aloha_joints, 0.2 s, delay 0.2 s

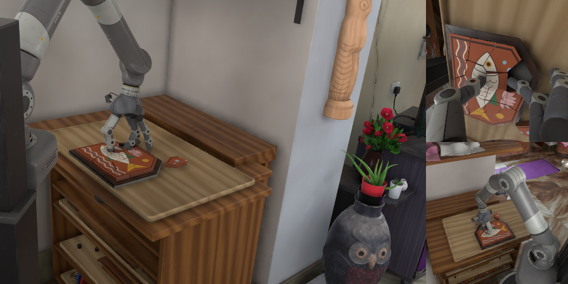R joints 18 35 -11 109 -6 58 -12, 467 -200 48, -19 12 -97, 76 -61 -23, 44, tips 0 -36 176, 30 111 167, 0 32 178, -30 112 166. Torso joints 710. Base. Camera -999 -486 706, 92 -2 -38, 3 -99 10
[0.314, 0.613, -0.192, 1.904, -0.101, 1.017, -0.209, 0.29, 0.000, -0.036, 0.176, 0.030, 0.111, 0.167, 0.000, 0.032, 0.178, -0.030, 0.112, 0.166, 0.710, 0.000, 0.000, 0.000]

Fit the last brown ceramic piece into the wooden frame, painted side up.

[0.350, 0.579, -0.181, 1.899, -0.133, 1.046, -0.306, 0.42, 0.000, -0.046, 0.176, 0.030, 0.119, 0.162, 0.000, 0.044, 0.178, -0.030, 0.119, 0.161, 0.710, 0.000, 0.000, 0.000]
